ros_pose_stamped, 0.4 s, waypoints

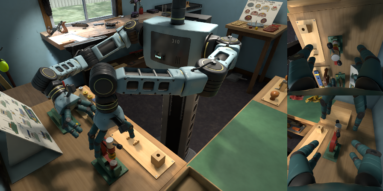R 577 -66 199, -3 82 -57, 99 11 10, 78, tips 18 -47 131, 19 47 131, -19 48 131, -19 -47 131. L 585 62 204, 0 1 -100, 95 -31 0, 107, tips 19 62 131, 19 -62 131, -19 -62 131, -19 62 131. Base. Camera 858 373 657, -67 -47 -57, -57 82 0
right_pose: {position: {x: 0.5774, y: -0.0656, z: 0.1990}, orientation: {x: -0.573, y: -0.677, z: -0.341, w: 0.314}}
right_gripper: {position: 0.0784}
right_thumb: {thumb_x: 0.0185, thumb_y: -0.0474, thumb_z: 0.1309}
right_index: {index_x: 0.0186, index_y: 0.0472, index_z: 0.1309}
right_middle: {middle_x: -0.0186, middle_y: 0.0476, middle_z: 0.1313}
right_ring: {ring_x: -0.0186, ring_y: -0.0473, ring_z: 0.1312}
left_pose: {position: {x: 0.5849, y: 0.0619, z: 0.2037}, orientation: {x: -0.810, y: -0.587, z: -0.003, w: 0.003}}
left_gripper: {position: 0.1071}
left_thumb: {thumb_x: 0.0188, thumb_y: 0.0616, thumb_z: 0.1310}
left_index: {index_x: 0.0186, index_y: -0.0617, index_z: 0.1312}
left_middle: {middle_x: -0.0186, middle_y: -0.0622, middle_z: 0.1314}
left_ring: {ring_x: -0.0186, ring_y: 0.0620, ring_z: 0.1309}
base: {forward: 0.0000, left: 0.0000, turn_left: 0.000}

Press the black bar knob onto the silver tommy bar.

right_pose: {position: {x: 0.5099, y: -0.1105, z: 0.2423}, orientation: {x: -0.498, y: -0.803, z: -0.324, w: 0.047}}
right_gripper: {position: 0.0787}
right_thumb: {thumb_x: 0.0185, thumb_y: -0.0480, thumb_z: 0.1315}
right_index: {index_x: 0.0186, index_y: 0.0476, index_z: 0.1309}
right_middle: {middle_x: -0.0186, middle_y: 0.0473, middle_z: 0.1313}
right_ring: {ring_x: -0.0186, ring_y: -0.0478, ring_z: 0.1306}
left_pose: {position: {x: 0.5965, y: 0.0495, z: 0.2049}, orientation: {x: -0.981, y: -0.192, z: -0.002, w: 0.001}}
left_gripper: {position: 0.1075}
left_thumb: {thumb_x: 0.0187, thumb_y: 0.0614, thumb_z: 0.1308}
left_index: {index_x: 0.0186, index_y: -0.0625, index_z: 0.1308}
left_middle: {middle_x: -0.0186, middle_y: -0.0623, middle_z: 0.1313}
left_ring: {ring_x: -0.0186, ring_y: 0.0620, ring_z: 0.1315}
base: {forward: -0.0001, left: 0.0000, turn_left: 0.000}
